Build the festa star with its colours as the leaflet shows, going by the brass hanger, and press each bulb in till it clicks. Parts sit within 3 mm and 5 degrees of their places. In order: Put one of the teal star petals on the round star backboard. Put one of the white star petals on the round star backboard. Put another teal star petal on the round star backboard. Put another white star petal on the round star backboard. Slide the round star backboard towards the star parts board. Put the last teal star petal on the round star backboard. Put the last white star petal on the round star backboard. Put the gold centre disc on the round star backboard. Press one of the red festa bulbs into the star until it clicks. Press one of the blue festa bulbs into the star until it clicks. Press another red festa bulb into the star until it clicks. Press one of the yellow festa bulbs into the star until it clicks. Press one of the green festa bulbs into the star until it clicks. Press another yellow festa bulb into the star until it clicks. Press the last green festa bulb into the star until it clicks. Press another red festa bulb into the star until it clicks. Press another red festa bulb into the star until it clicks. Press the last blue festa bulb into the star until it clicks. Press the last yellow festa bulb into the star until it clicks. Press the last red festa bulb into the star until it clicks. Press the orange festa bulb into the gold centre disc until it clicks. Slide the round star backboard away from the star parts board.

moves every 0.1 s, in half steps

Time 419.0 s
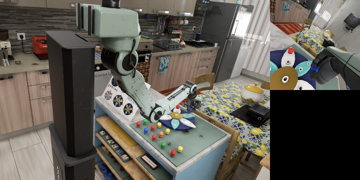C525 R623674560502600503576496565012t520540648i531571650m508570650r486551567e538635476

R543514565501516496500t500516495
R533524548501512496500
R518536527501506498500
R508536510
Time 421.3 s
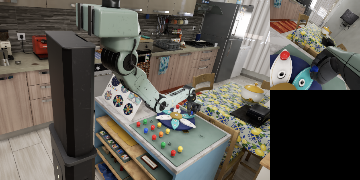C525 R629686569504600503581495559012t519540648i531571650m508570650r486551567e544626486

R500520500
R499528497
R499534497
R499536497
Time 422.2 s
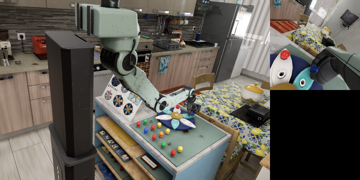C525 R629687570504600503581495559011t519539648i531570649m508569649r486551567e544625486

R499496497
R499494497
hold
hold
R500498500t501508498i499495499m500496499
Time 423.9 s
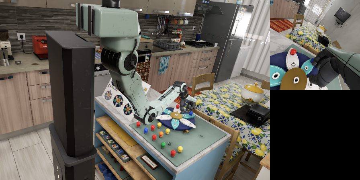C525 R611676558505600504587494548034t519530648i531583650m508583649r487548578e529639476

R412504444496516502500r500500502
R412504444498516503500r500500501
R411504446499516502500
R411504446499518502500
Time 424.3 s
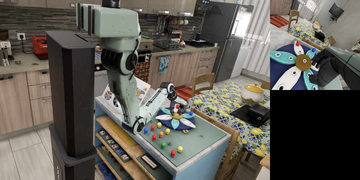C525 R591676545506600503593494537034t519530648i531583650m508583649r487548580e514649465

R412504444498518503500
R412504444496516502500
R411504446496516502500
R411504446498516503500
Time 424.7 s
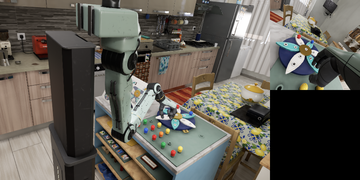C525 R572676533506600502597494525034t519530648i531583650m508582649r487548580e502654453

R414504445499516502500
R422506448497516501500
R431512456498514503500
R447522467498510503500
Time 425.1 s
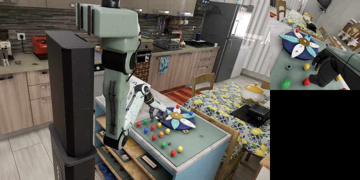C525 R555678522506600502599494514034t519530648i531583650m508582649r487548580e494656440

R465530477497506501500
R481528489499504502500
R493522496
R498514499
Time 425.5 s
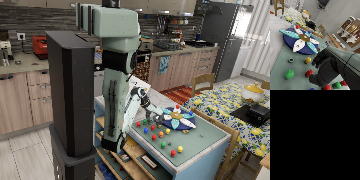C525 R552683520505600501599495511034t519530648i531583650m508582649r487548580e492656435

hold
hold
R500514500
R499530502
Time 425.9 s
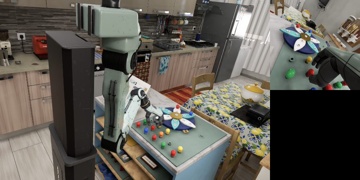C525 R552686520505600501599495511034t519530648i531583650m508582649r487548580e491656435

R499536502
R500534500
R500524500
R500514500500500500500
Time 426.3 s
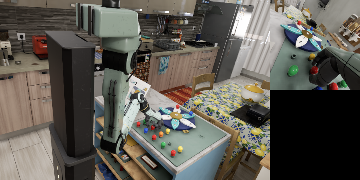C525 R552692520505600501599495511034t519530648i531583650m508582649r487548580e491656433

hold
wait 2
Rt500502500i500498500m500497500
Rt500504500i500496500m500496500
Rm500496500
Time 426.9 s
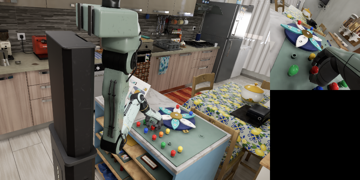C525 R552692520505600501599495511028t519533648i531580650m508579649r487548580e491656433

Rt500504500i500496500m500496500
Rt500503500i500496500m500496500
Rt500503500i500496500m500496500
Rt500503500i500496500m500496500
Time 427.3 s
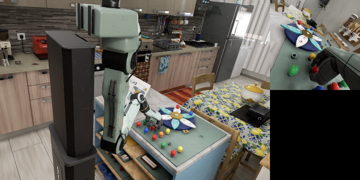C525 R552692520505600501599495511019t519536648i531575650m508575649r487548580e491656433

Rt500503500i500496500m500496500
Rt500503500i499496500m500496500
Rt500499500i499496500m500501500
Rt500501500i499500500m500499500
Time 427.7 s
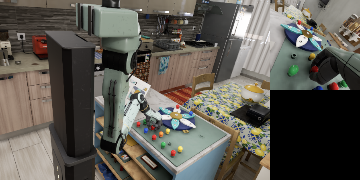C525 R552692520505600501599495511017t519537649i531571650m508573650r487548580e491656433

Rt501508498i500498499m500497499r500500499
Rt501514496i499496498m499494497r500500496
Rt501511497m499495498
R500496500t501511497i499495499m500494498r500500496
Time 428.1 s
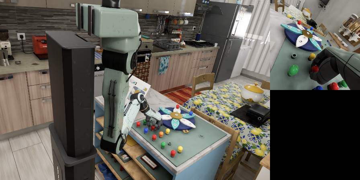C525 R552692520505600501599495511014t520539648i530572650m508572649r487548576e491656433

R500488500i499494498r500500497
R500478500t500511497r500500497
R500470500r500501497
R502460501
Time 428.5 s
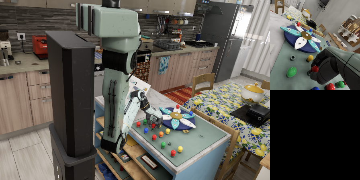C525 R552687520505600501599495511013t520539648i530571649m508572650r486549572e491656434

R506452502r500501497
R525450502
R555454503t501512497r500501497
R582464511m499494497
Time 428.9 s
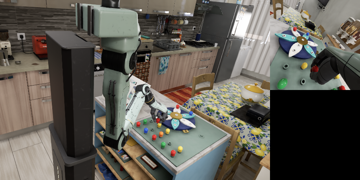C525 R560676521505600501599495511013t520539648i530571649m508572650r486550569e494656440

R594476517t501513496m499493497r500501498
R598486527t501515495i499493498m499492496r500501499
R596494536499498497500t501516495
R590498546
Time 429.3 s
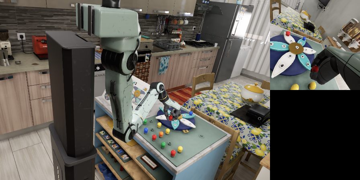C525 R582674528504600500599496512013t520540648i530571650m508571649r486551567e504653453

R585500557
R577500568501500498500
R565500579
R552500588
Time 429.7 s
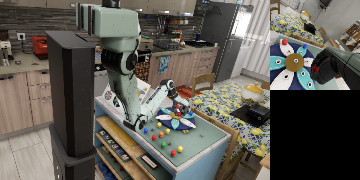C525 R598674543504600500599496512013t520540648i530571650m508571649r486551567e516647468

R539500596501498498500
R529500601
R518502603
R508508597
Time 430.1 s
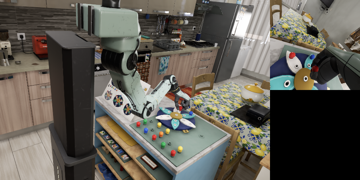C525 R604674565504600499599496513012t520540648i531571650m508571649r486551567e525637485

R500514587
R496524567
R496534543
R496536521t500515496m500492497
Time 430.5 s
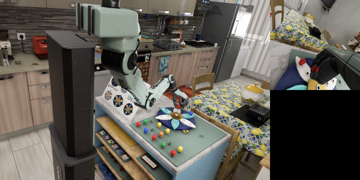C525 R604680578504600500599496513012t520540648i531571650m508571649r486551567e528628495

R497528508
R497518501
hold
hold
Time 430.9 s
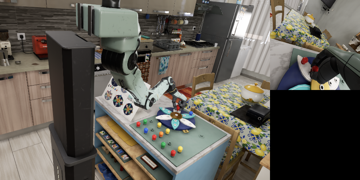C525 R604683578505600500599495513013t519540648i531571650m508572650r486551567e528628496

hold
R498502503
R496506502
R497506501
R499508502
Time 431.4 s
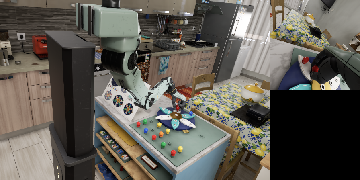C525 R604684578505600500599495513013t519540648i531571650m508572650r486551567e527628496

R499508502
R500508500
hold
hold
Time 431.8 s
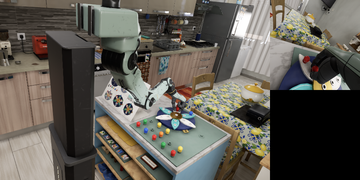C525 R604685579505600500599495513013t519540648i531571650m508572650r486551567e527628496

hold
R498508499
R498516499
R500522500
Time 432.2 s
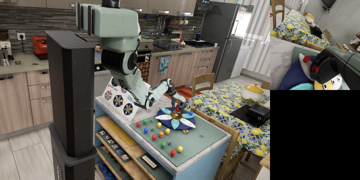C525 R604687579505600501599495513012t519540648i531571650m508572650r486551567e527628496

R500526500
R498532499
R498536499t502516495i499493498
hold
R500534500
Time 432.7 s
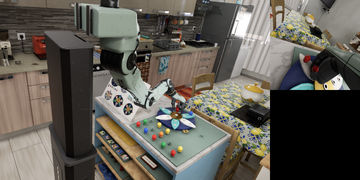C525 R604687579505600501599494513012t519540648i531571649m508572649r486551567e528627496

R500522500t502511497i499495499m500494498
R498510499t502506498i499498499m500497499r500500502
R498502499t501504499i500499499m500498499r500499504
R498496499500498500500
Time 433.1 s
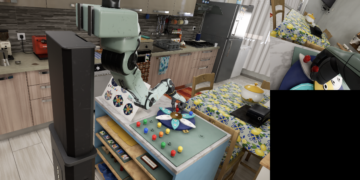C525 R604687579505600500599495513013t519539648i531571649m508572649r486551569e527628496

R498494499t501506499m500497499r500499503
Rt501507498i499496499
Rt500507498m500495498
Rt500508498i499495499m500494498
Rt500506498i499496499m500495498r500500499
R500498500t500502500i500499500m500499500r500500499
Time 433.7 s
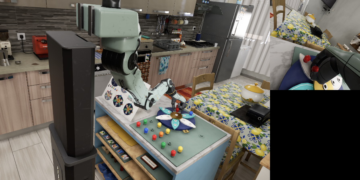C525 R604687578505600501599495514014t519540648i531572650m508572650r487550572e527629495

Rt501500500i500501500m500501500r500500501
Rt500499500r500500501
R500494500i500501500m500502500
R500484500t500499500i500501500
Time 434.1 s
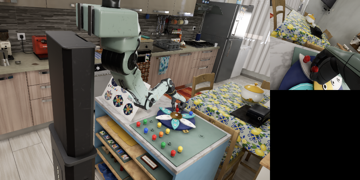C525 R604686579505600501599495514018t519537649i531574650m508575651r486550573e527629495

R500472500t500497500i500503500m500503500
R499460497t500494499i500507499m500507499r500499502
R498454489500498500500t500493499i499508499m500507498r500499504
R493472464499492502500t500495500i500505500m500505499r500499505
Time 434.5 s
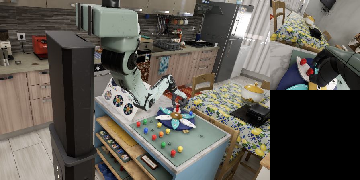C525 R603677577505600501599495516033t519530648i531582649m508583649r487549575e527629494

R488486439499486502500m500501500r500499504
R483496421500482500500t500500501r500500503
R476500414500480500500r500500502
R464504411499478502500
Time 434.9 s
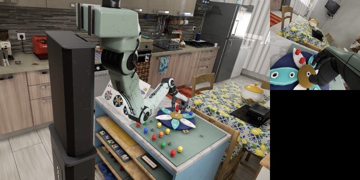C525 R598676559505600502595494529034t519530649i531582650m508583649r487549579e521641479

R452504413499474502500
R445504417497474501500
R436502423497474501500
R429502431499474502500
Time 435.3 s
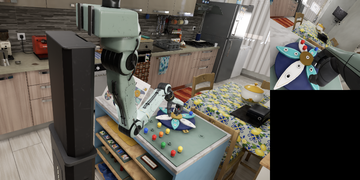C525 R585676542505600503587494548034t519530649i531582650m508583649r487548580e511651460

R421504438499476502500
R422508448499478502500
R427512461499480502500
R441520473498484503500
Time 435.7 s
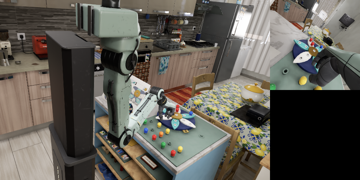C525 R569678531505600504579494562034t519530649i531582650m508583649r487548580e499655445

R456528483498488503500
R473528489
R489524495
R498516499
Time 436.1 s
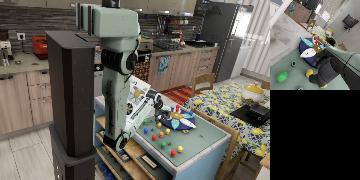C525 R564683529504600503576495565034t519530649i531582650m508583649r487548580e494656439

R500506500500498500500
hold
hold
R500514500
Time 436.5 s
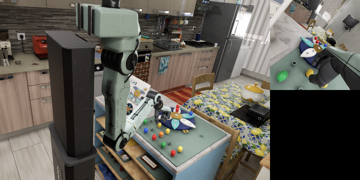C525 R564684529504600503576495565034t519530649i531582650m508583649r487548580e494656439

R499528502
R497534501
R498534499
R500526500
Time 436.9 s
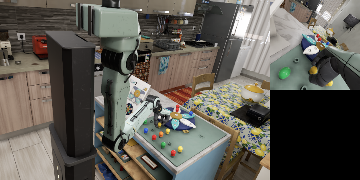C525 R564691529504600503576495565034t519530649i531582650m508583649r487548580e493656437

R500514500
R500506500
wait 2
Rt500503499i500499500m500499500
Rt500506499i499495500m500496500
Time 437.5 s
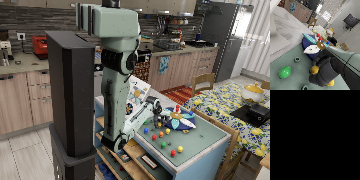C525 R564692530504600503576495565033t519530649i531582650m508582649r487548580e492656437

Rt500506500
Ri500495500m500496500
Rt500503500i500495500m500496500
Rt500504500i500495500m500496500
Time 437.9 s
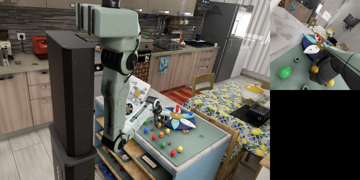C525 R564692530504600503576495565021t519536649i531575650m508577650r487548580e492656437

Rt500504500i500495500m500496500
Rt500504500i500495500m500496500
Rt500499500i500500499m500496500
Ri500501499m500495500
